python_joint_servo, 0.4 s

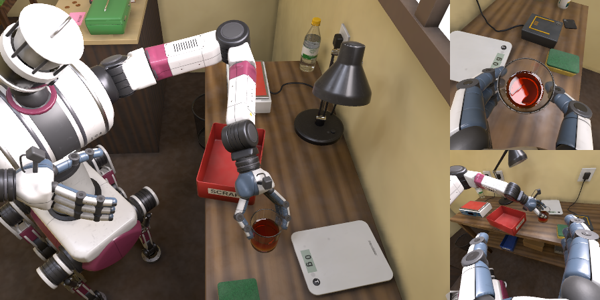R joints 159 60 77 144 86 25 -49, 478 -20 307, 40 84 -36, 90 -44 -1, 126, tips 0 -75 145, 23 74 147, 0 74 147, -23 74 147. L joints -43 120 -118 114 -117 -36 135, 725 229 92, 68 -33 -65, -43 -90 0, 69, tips 0 44 145, 23 -39 147, 0 -43 147, -23 -40 147. Torso joints 78. Camera 948 -162 881, -45 48 -75, 73 68 0
right.servo_j([2.781, 1.054, 1.346, 2.510, 1.494, 0.442, -0.847])
right.gripper.move(0.126)
right.move_thumb(0.000, -0.075, 0.145)
right.move_index(0.023, 0.074, 0.147)
right.move_middle(0.000, 0.074, 0.147)
right.move_ring(-0.023, 0.074, 0.147)
left.servo_j([-0.748, 2.090, -2.064, 1.993, -2.047, -0.620, 2.357])
left.gripper.move(0.069)
left.move_thumb(0.000, 0.044, 0.145)
left.move_index(0.023, -0.039, 0.147)
left.move_middle(0.000, -0.043, 0.147)
left.move_ring(-0.023, -0.040, 0.147)
torso.move(0.078)

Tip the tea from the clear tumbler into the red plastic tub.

right.servo_j([2.779, 1.054, 1.344, 2.511, 1.491, 0.442, -0.845])
left.servo_j([-0.585, 1.954, -2.040, 2.102, -1.870, -0.756, 2.235])
left.gripper.move(0.055)
left.move_thumb(0.000, 0.015, 0.139)
left.move_index(0.023, -0.022, 0.144)
left.move_middle(0.000, -0.025, 0.145)
left.move_ring(-0.023, -0.023, 0.144)
